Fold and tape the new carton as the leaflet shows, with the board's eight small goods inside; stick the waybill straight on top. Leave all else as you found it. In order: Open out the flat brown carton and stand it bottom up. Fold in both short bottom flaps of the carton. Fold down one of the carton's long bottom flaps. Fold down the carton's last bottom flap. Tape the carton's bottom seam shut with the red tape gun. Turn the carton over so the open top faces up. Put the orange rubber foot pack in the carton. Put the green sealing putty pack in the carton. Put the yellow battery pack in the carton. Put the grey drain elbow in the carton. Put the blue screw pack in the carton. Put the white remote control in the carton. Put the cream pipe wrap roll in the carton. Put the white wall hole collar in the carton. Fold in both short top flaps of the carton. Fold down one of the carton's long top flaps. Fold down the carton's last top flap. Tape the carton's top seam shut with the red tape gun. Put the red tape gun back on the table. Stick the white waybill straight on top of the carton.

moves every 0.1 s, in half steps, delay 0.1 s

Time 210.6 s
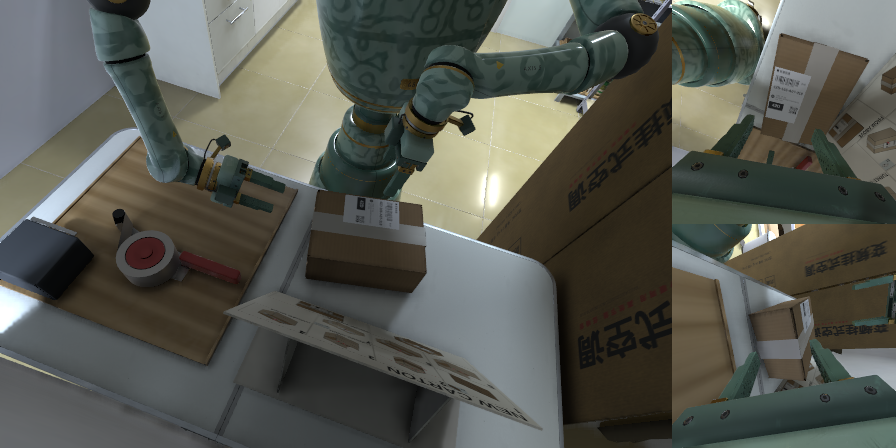C554 R484654373594534494534406498070e424566399 L538624368484599502494501400080e615561387

hold
hold
hold
L502498501
done
